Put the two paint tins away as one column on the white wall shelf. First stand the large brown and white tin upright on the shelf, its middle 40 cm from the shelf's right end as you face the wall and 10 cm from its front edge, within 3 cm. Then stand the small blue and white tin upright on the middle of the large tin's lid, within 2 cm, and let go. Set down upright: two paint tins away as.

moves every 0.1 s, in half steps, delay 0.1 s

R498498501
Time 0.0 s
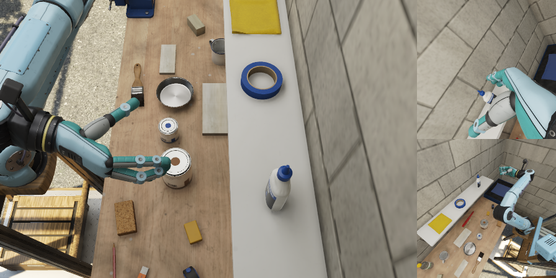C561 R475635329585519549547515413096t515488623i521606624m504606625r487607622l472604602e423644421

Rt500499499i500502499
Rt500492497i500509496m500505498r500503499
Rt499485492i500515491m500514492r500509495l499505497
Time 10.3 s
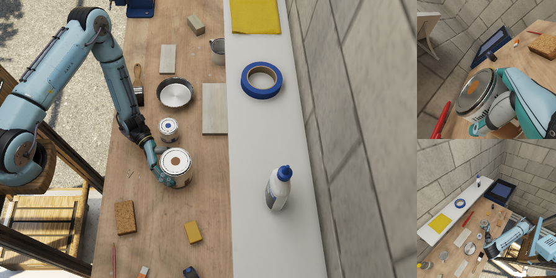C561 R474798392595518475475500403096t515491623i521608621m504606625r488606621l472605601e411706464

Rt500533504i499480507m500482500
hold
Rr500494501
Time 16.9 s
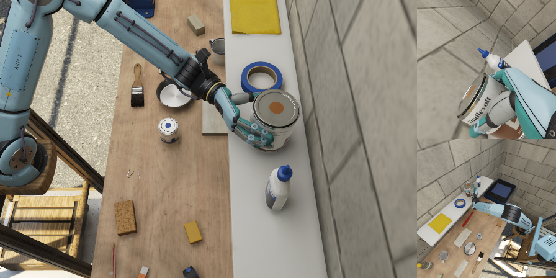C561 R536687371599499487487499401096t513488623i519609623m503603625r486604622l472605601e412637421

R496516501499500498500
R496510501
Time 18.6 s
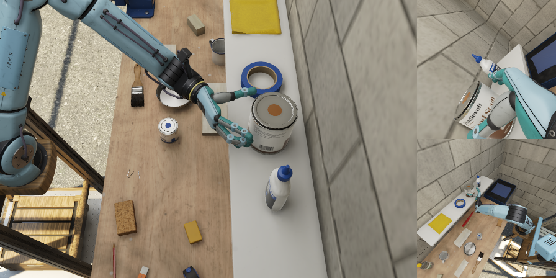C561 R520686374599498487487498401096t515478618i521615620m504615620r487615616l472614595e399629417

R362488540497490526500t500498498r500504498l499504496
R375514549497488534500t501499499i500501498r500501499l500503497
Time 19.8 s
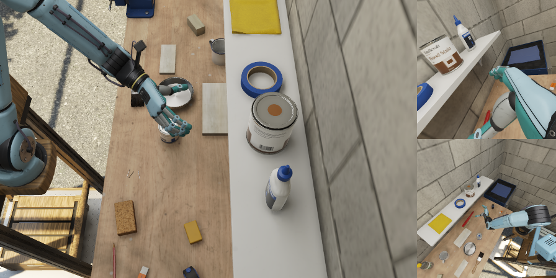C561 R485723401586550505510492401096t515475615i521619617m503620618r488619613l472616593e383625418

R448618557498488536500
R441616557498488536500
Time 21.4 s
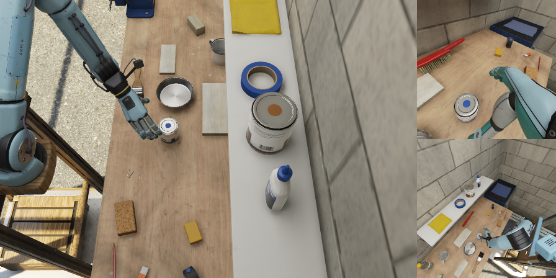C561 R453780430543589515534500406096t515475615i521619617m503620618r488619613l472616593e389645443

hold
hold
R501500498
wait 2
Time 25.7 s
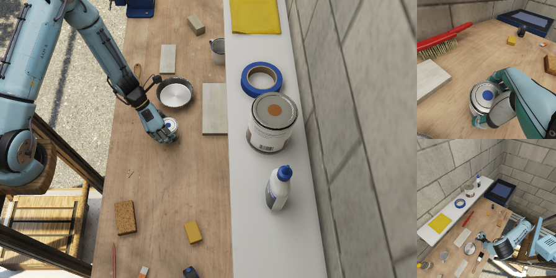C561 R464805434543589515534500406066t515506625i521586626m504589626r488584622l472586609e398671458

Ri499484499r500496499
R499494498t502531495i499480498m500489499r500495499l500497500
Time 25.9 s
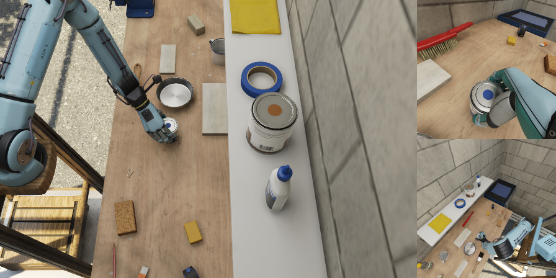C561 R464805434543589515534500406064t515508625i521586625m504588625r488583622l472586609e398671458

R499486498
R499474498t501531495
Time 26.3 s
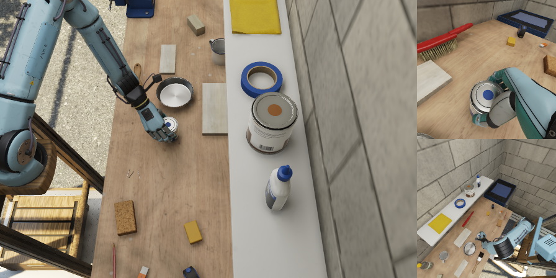C561 R464802434543589515534500406063t515508625i521586625m504588625r487583621l473583609e398668457

R498422499
R499428498e494434458
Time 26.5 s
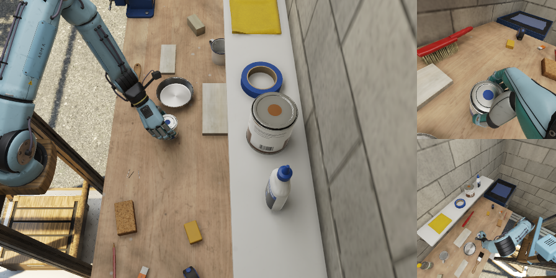C561 R464796434543589515534500406063t515508625i521586625m504588625r487583621l473583609e398662453

R499448498
R499470498
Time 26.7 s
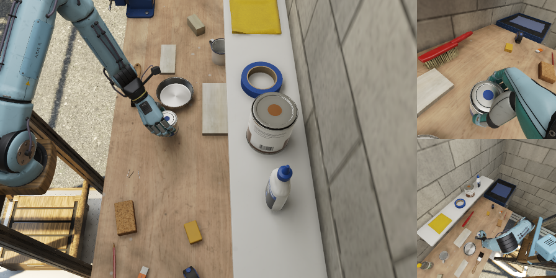C561 R464791434543589515534500406063t515508625i521586625m504588625r487583621l473583609e397657450

hold
hold
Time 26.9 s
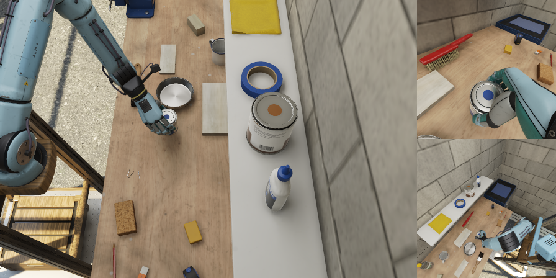C561 R464790434543589515534500406063t515508625i521586625m504588625r487583621l473583609e397656449

hold
R503478495
R508458491500502500500
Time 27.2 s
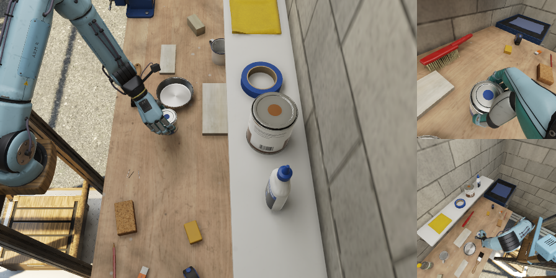C561 R464790434543589515534500406063t515508625i521586625m504588625r487583621l473583609e397656449

R515428481500504500500
R525404472500506500500
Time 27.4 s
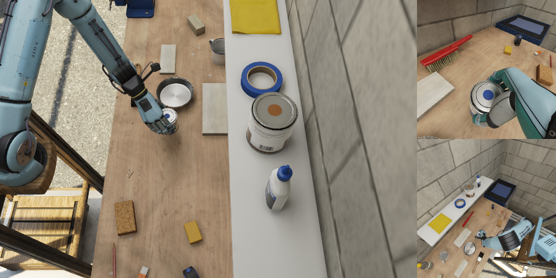C561 R465786434543589515533500406063t515508625i521586625m504588625r487583621l473583609e398652446

R532386460500506500500
R539378449500506500500t500531495e500408400
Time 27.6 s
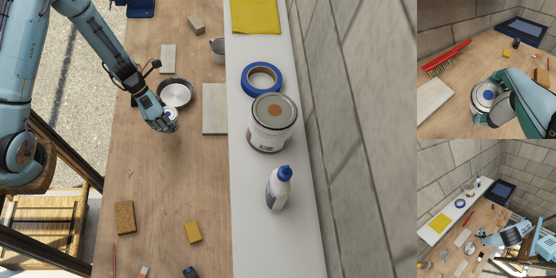C561 R467779431543589514532500405063t515508625i521586625m504588625r487583621l473583609e399645439

R542378438500506500500
R545380433500506500500
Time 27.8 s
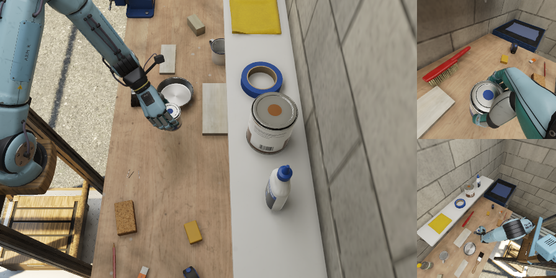C561 R470769428543589514530500405063t515508625i521586625m504588625r487583621l473583609e398637430

R547384426498508501500
R549386423
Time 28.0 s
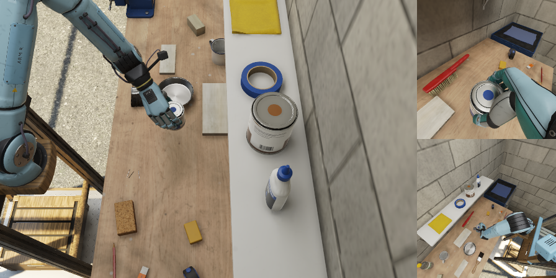C561 R474760422543589513529500404063t514508625i521586625m504588625r487583621l473583609e398631422

R548386422498508501500
R546386422
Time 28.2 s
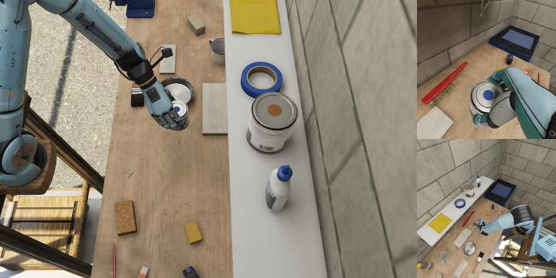C561 R478751416543590512527500404063t514508625i521586625m504588625r487583621l473583609e398626413

R545384425500508500500
R543382427
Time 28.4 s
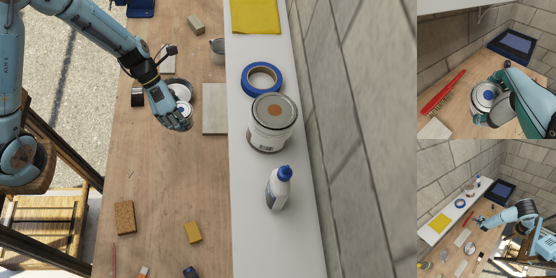C561 R482742410543590511525499403063t514508625i521586625m504588625r487583621l473583609e396622405

R541378434499506498500
R540374436499506498500
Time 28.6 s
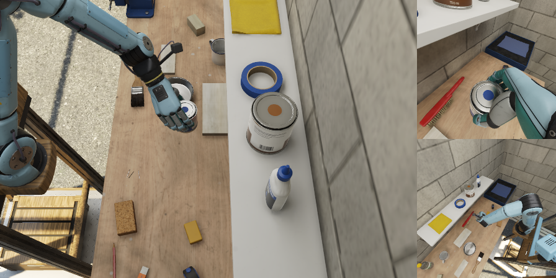C561 R486733404543590510523499403063t514508625i521586625m504588625r487583621l473583609e394619397

R537372441499508498500
R534370444500508500500
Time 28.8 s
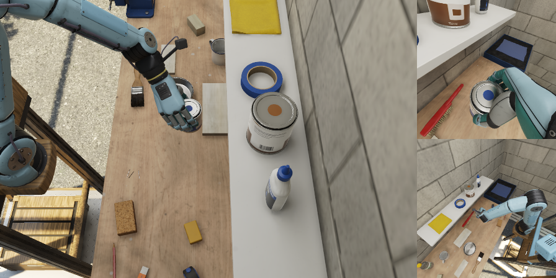C561 R489723399544589509522499402063t514508625i521586625m504588625r487583621l473583609e391616391

R529368450
R526364453498506501500
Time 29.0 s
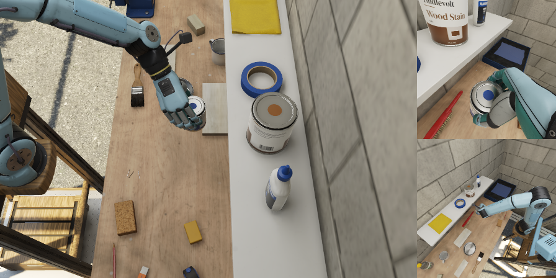C561 R492713395544589508519499402063t514508625i521586625m504588625r487583621l473583609e388615385

R523362458498506501500
R524362460498508501500
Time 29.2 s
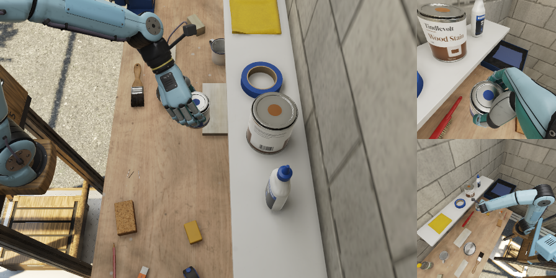C561 R494702391544590507518499402063t514508625i521586625m504588625r487583621l473583609e385613381

R524362462500508500500
R529364463
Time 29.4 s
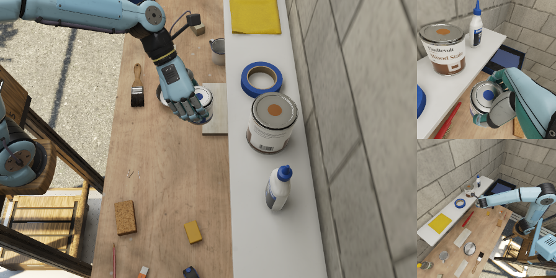C561 R496692388544590506516499401063t514508625i521586625m504588625r487583621l473583609e383613378

R541368461499506498500
R555374459499508498500
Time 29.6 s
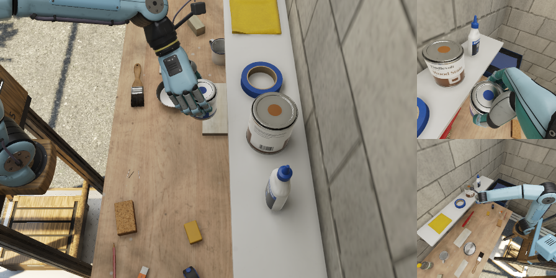C561 R499681385544590505514499401063t514508625i521586625m504588625r487583621l473583609e383613377

R576390459498508499500e546514537
R593406461498508501500
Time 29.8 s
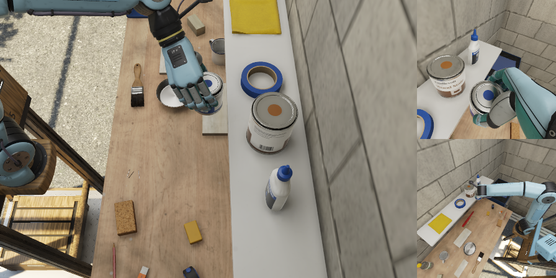C561 R503671381544590504512499401063t514508625i521586625m504588625r487583621l473583609e385613379

R610428464498508501500
R624448466499508498500
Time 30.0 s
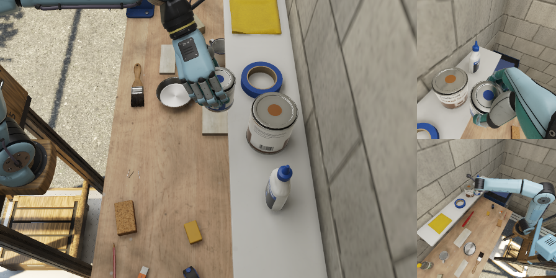C561 R511664378544590503510498401063t514508625i521586625m504588625r487583621l473583609e392615384

R628472469499508498500
R624490475499506498500
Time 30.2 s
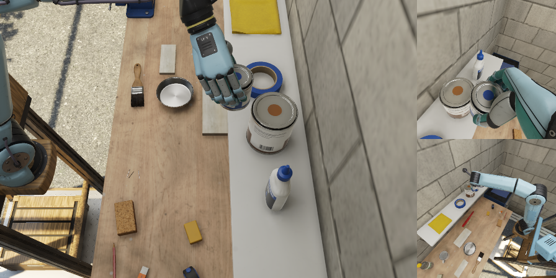C561 R521660375544590501507498400063t514508625i521586625m504588625r487583621l473583609e402619388

R601500481
R573504487499504498500
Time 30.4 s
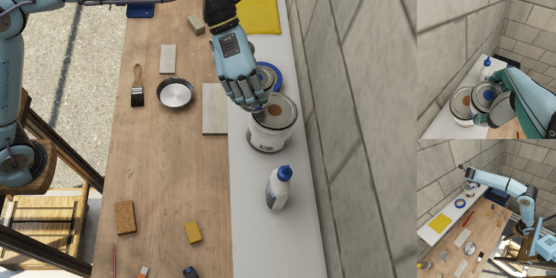C561 R531660373544590501506498400063t514508625i521586625m504588625r487583621l473583609e412624391

R541502492e548522499
hold
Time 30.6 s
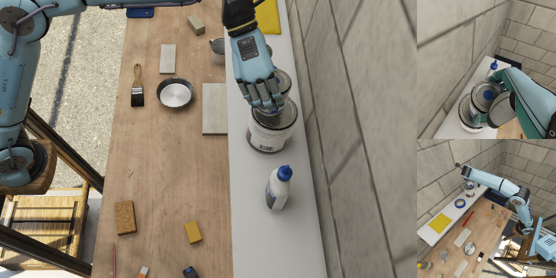C561 R537660372544590500505498400063t514508625i521586625m504588625r487583621l473583609e416626391

hold
hold
